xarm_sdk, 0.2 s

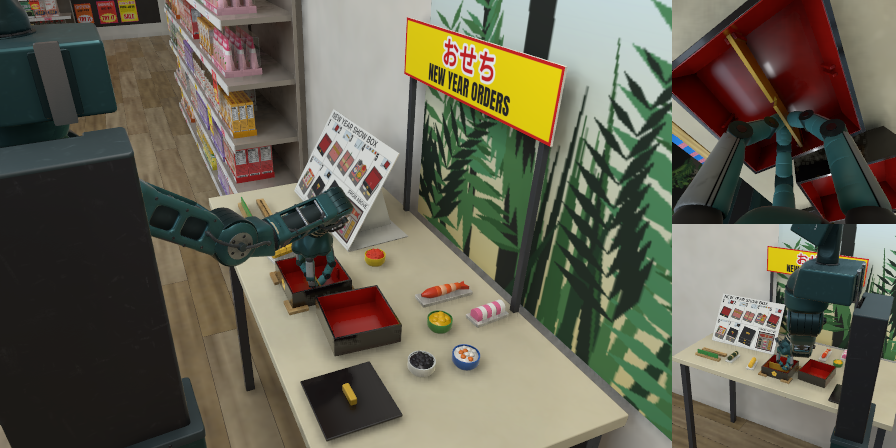R 297 -471 38, 1 -2 -100, -89 -46 0, 2, tips 0 -7 153, 12 7 153, -7 4 152. Base. Camera -715 -76 810, 79 -36 -49, -42 -91 -2
arm.set_servo_cartesian([297.4, -471.2, 37.8, -179.9, -1.6, -62.9])
arm.set_gripper_position(14)
arm.move_thumb(0.0, -7.2, 152.9)
arm.move_index(11.6, 6.7, 153.2)
arm.move_middle(-7.0, 4.0, 152.0)
base.move(0.0, 0.0, 0.0)

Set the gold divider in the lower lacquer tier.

arm.set_servo_cartesian([297.3, -471.1, 37.7, -179.9, -1.5, -62.9])
arm.set_gripper_position(34)
arm.move_thumb(0.0, -9.5, 152.5)
arm.move_index(13.0, 7.9, 152.8)
arm.move_middle(-8.9, 5.0, 152.0)
